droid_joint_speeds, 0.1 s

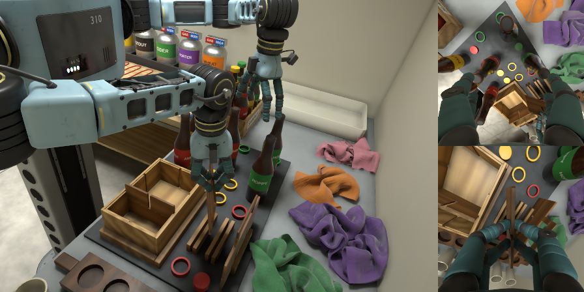R joints 92 26 -94 94 87 -82 38, 494 -51 198, 10 4 -99, 85 51 11, 0, tips 19 -6 130, 19 9 131, -19 8 131, -19 -6 130. L joints 95 40 -81 92 -86 102 14, 506 177 295, 0 0 -100, 79 -62 0, 112, tips 19 66 131, 19 -66 131, -19 -66 131, -19 66 131. Torso joints 741. Base. Camera 651 -456 608, -28 76 -59, 90 42 11

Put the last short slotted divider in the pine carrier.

[0.02, 0.15, 0.02, 0.60, 0.01, 0.05, -0.63, 1.00, 0.000, 0.000, 0.000, 0.000, 0.000, 0.000, 0.000, 0.000, 0.000, 0.000, 0.000, 0.000, -0.03, 0.01, -0.02, 0.02, -0.02, -0.03, 0.00, 0.00, 0.000, 0.000, 0.000, 0.000, 0.000, 0.000, 0.000, 0.000, 0.000, 0.000, 0.000, 0.000, 0.017, 0.000, 0.000, 0.00]
